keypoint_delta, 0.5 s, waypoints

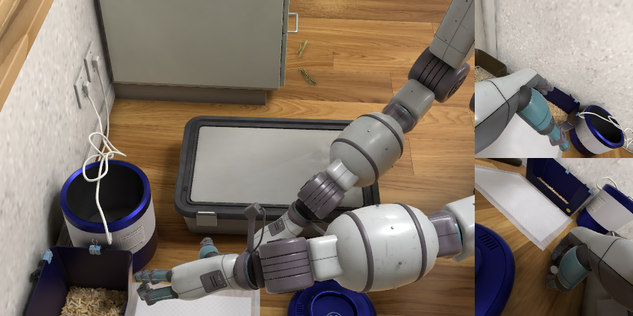R 73 1375 941, 0 100 -1, -98 -1 -20, 42, tips 21 26 153, 30 89 155, 6 89 154. L -122 1037 722, -42 62 67, 82 -5 56, 119, tips 21 14 152, 30 -130 154, 6 -130 154. Camera 1396, 0 72 69, 100 1 0

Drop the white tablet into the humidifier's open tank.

R500501500484500497516500504t500507500i500489500m500490500 L500500500t500500500i500500500m500500500
